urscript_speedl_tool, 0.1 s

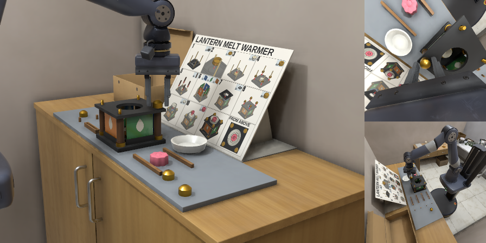R -60 288 1145, 0 100 0, -100 0 -6, 34. Base. Camera 414, 0 29 96, 100 -1 0

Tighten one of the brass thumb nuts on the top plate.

speedl(in_tool([-0.002, -0.003, 0.003, 0.00, 0.00, -2.15]), a=5)
rq_move(176)
set_base([0.000, 0.000, 0.00])
